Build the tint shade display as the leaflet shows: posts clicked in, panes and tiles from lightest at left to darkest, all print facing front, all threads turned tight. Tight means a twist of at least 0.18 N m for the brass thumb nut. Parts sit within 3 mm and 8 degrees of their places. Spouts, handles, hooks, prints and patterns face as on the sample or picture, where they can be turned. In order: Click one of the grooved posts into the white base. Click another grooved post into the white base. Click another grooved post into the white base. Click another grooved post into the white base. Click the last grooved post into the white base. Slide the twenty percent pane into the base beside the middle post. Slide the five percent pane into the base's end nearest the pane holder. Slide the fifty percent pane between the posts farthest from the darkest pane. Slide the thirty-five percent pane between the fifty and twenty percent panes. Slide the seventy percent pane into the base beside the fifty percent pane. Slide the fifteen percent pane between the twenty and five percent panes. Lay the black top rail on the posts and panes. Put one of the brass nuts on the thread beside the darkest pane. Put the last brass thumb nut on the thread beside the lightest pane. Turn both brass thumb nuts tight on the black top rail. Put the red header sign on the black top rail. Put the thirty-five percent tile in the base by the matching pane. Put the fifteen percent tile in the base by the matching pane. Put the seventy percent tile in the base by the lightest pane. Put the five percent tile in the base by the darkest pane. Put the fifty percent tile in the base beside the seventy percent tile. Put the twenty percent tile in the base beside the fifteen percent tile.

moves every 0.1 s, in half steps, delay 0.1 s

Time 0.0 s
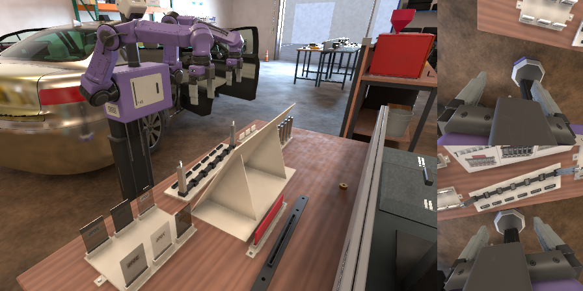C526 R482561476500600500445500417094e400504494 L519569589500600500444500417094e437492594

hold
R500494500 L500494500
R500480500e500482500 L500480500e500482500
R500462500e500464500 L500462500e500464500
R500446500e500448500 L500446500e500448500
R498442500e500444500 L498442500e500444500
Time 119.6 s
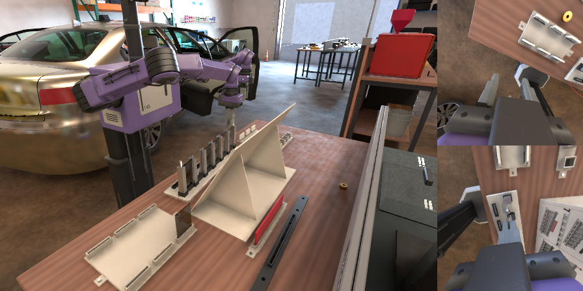C526 R510597500501600500589499454002e456525438 L532588577500600500468499405046e471561627

R500540500e509526498
R500530500e507522497
R500518498e505516497
Re502504500
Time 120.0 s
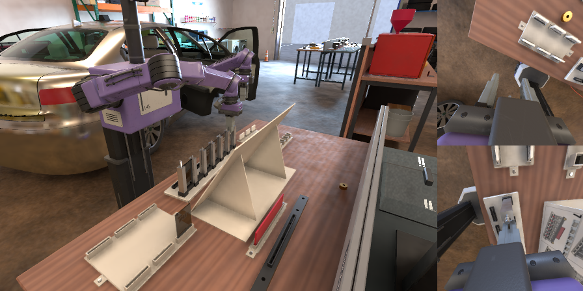C526 R510604500501600500589499454002e457528438 L532588577500600500468499405046e471561627

hold
R500502500500500500500
hold
hold
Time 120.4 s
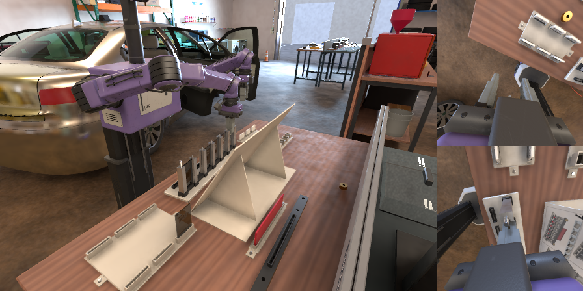C526 R510605500501600500589500454002e457528438 L532588577500600500468499405046e471561627

R500502500500500500527
hold
hold
hold
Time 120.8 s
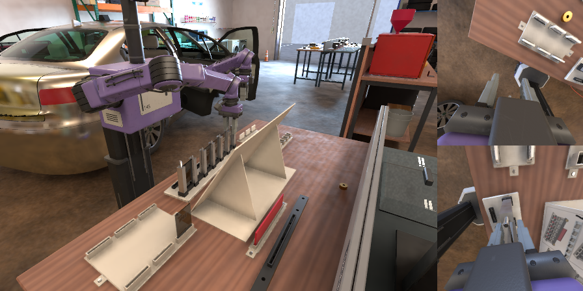C526 R510605500501600500589500454029e457528438 L532588577500600500468499405046e471561627

R498492500
R498480500
R500458500
R500432500
R494420480
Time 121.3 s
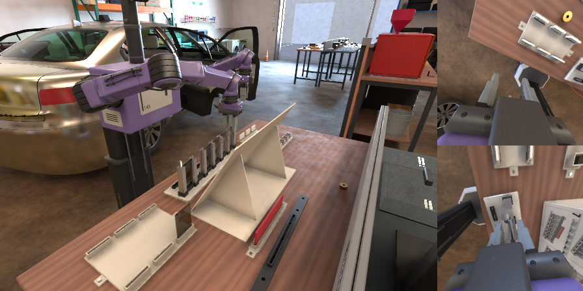C526 R510600500501600500589500454029e456525438 L532588577500600500468499405046e471561627

R480424449e470460450
R468446411500502500500e459466417
R459468385500504502500e451476397
R455486369500506502500e442482391
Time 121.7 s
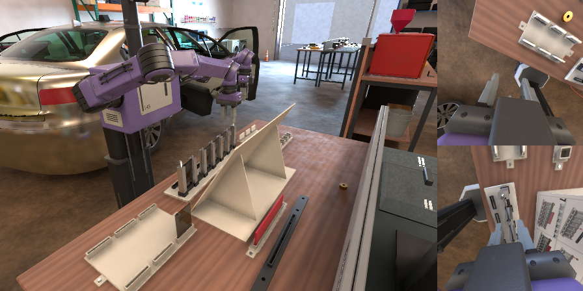C526 R507590492501600500588499453029e453520432 L532588577500600499468499405046e471562627

R452494363e434490389
R452498365500504502500e425496392
R450500364e420502399
R450502362500504502500e416506406
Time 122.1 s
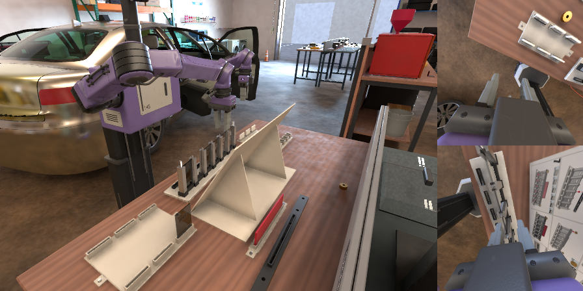C526 R500588470501600501587500451029e442518413 L532588577500600499468499405046e471562627

R450502362e409510411
R452502363e407516418
R452502363498502500500e405520426
R452504365498504502500e404524434
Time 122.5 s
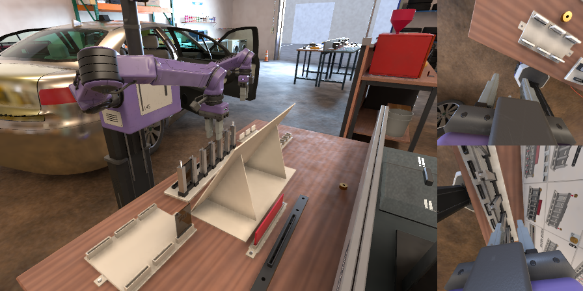C526 R492588445501600501586500449029e424520395 L532588577500600499468499405046e471562627

R450504364e402526442
R450504362500504502500e402530450
R452504363e403532456
R452510363500504500500e408536464
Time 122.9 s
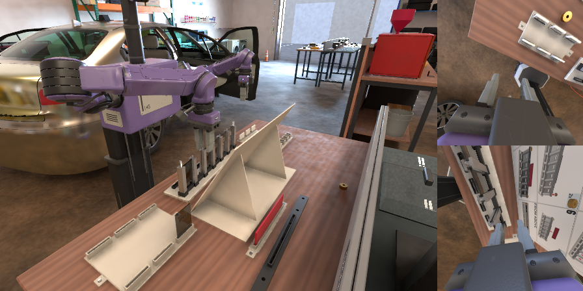C526 R484589422501600501585500447029e408525386 L532588577500600499468499405046e471562627

R452520365e414538471
R451532367498504502500e421542477
R453542369498504502500e428542482
R457548378e437542486
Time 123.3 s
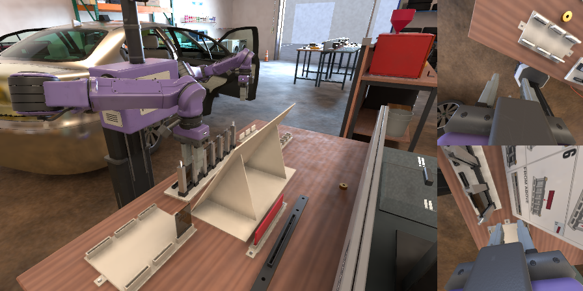C526 R477593400501600500584500446029e394531381 L532588577500600499468499405046e471562627

R463548390e453542490
R468542411500502502500e462532494
R475532435
R484520462498502500500
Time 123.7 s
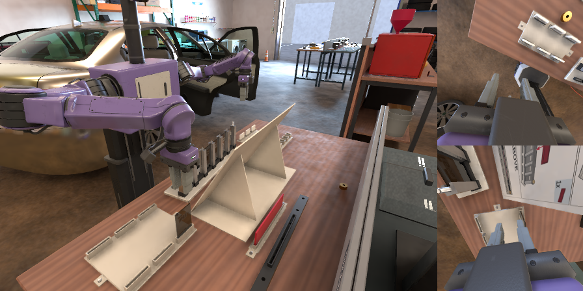C526 R471600384500600501583500445029e387537380 L532588577500600500468499405046e471562627

R492510482498502500500
hold
hold
hold
R504500491
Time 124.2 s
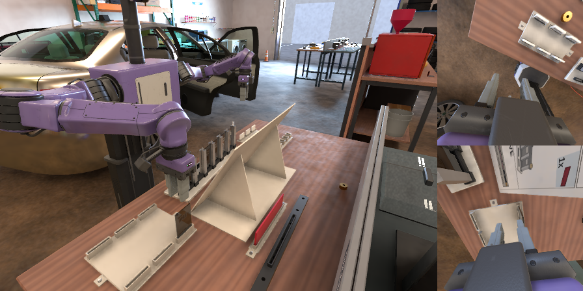C526 R470601382500600500583500444029e386538380 L532588577500600500468499405046e471562627

R508502483
R513504468
R517508459
R517518461
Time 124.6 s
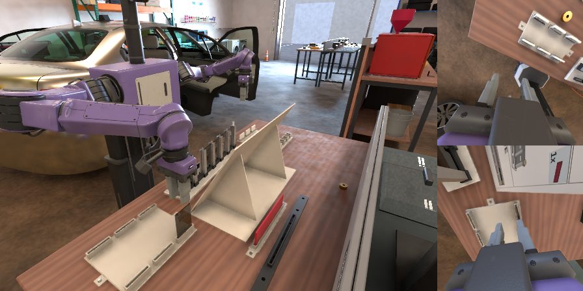C526 R471602379500600500583500444029e387538380 L532588577500600500468499405046e471562627

R513526470
R506534483
R502534490
R501532496
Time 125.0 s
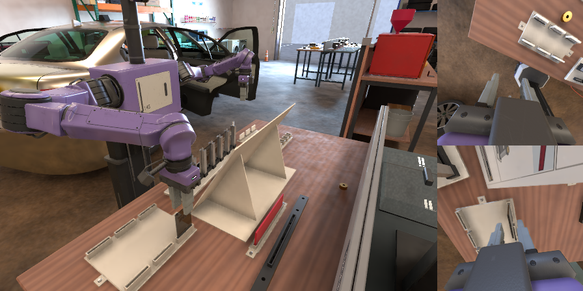C526 R474606374500600500583500444029e390538379 L532588577500600500468499405046e471562627

R500526500
R500518500
hold
hold
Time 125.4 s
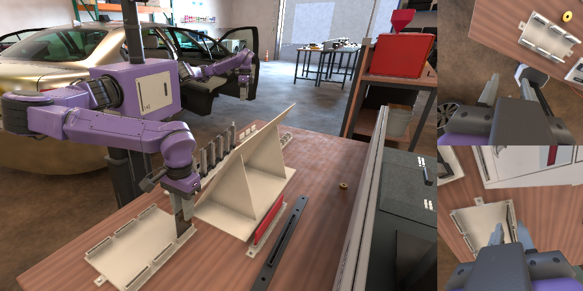C526 R474610374500600500583500444029e391540379 L532588577500600500468499405046e471562627

hold
R498500500500500500470
hold
hold
hold
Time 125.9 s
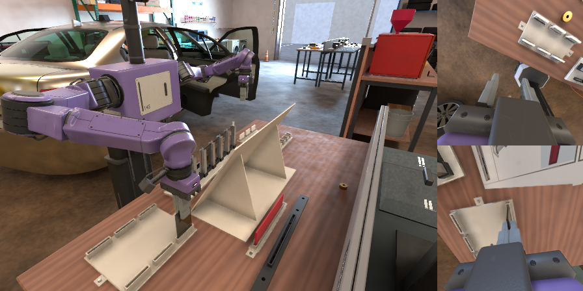C526 R473610373500600500583500444003e391540379 L532588577500600500468499405046e471562627

R500498500
R502490502
R502478502
R502462502
R500448500
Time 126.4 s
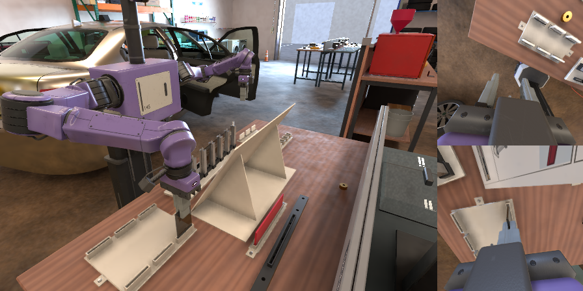C526 R474609374500600500583500444002e391539379 L532588577500600500468500405046e471562627

R500438500
R500430500e493484503
R500422500502500500500e495484503
R499414506502498498500
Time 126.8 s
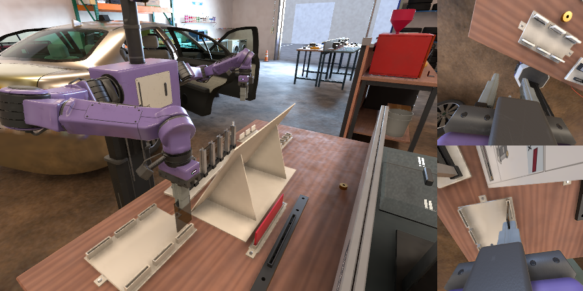C526 R474600374501600500583500444002e390536380 L532588577500600500468500405046e471562627

R501412531502496498500
R504418566505494497500
R507438600505494497500
R508458623505494497500
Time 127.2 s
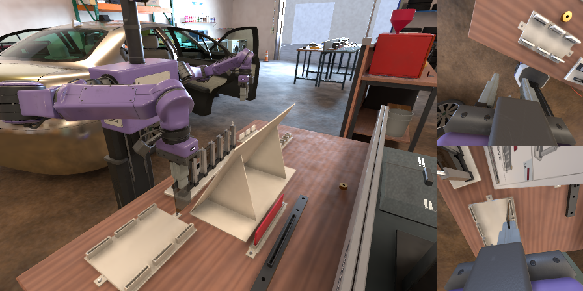C526 R474586378502600501584499445002e389533381 L532588577500600500468500405046e471562627

R510474633504494499500e515480505
R509482637504494499500
R509484637506494499500
R509484637507494497500
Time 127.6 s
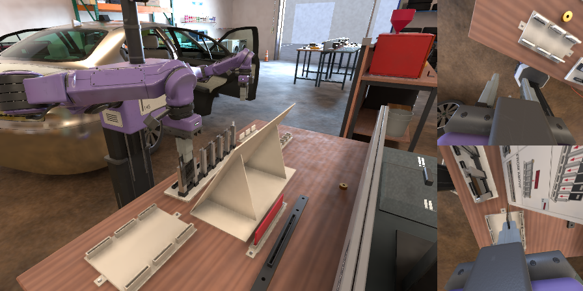C526 R475580398503600503586499448002e391529382 L532588577500600500468500405046e471562627

R509484637507494497500
R509484637507494497500e544470514
R508486624507494497500
R507488608
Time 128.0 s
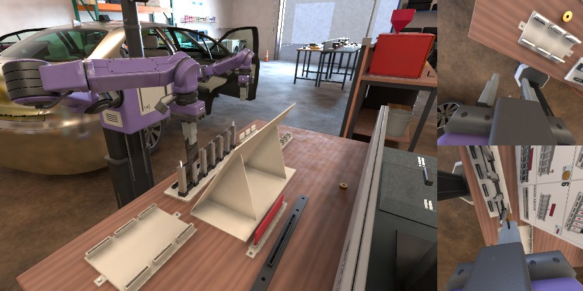C526 R476577423504600507587500452002e399522385 L532588577500600500468500405046e471561627

R505492581504496499500
R505492554504496499500
R501496531
R501498513
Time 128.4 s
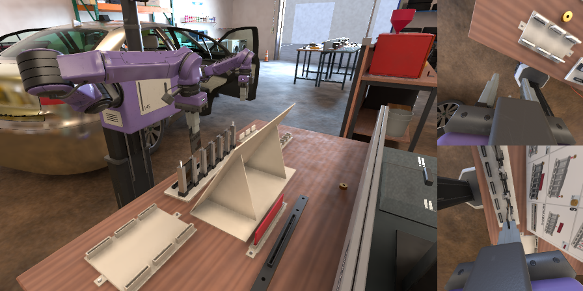C526 R477575437505599509589500454002e404519387 L532588577500600500468499405046e471561627

hold
hold
hold
R500506500
R500510500
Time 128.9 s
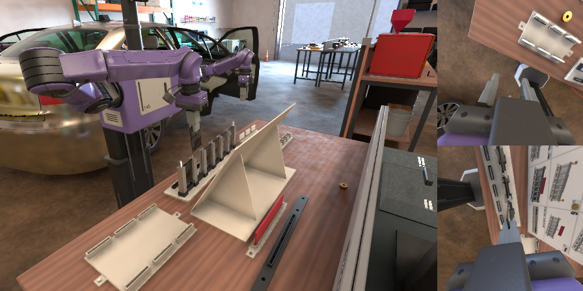C526 R477575438505599510589500454002e404519387 L532588577500600500468499405046e471561627

R502516502
R502518502
R501520504
R502520502
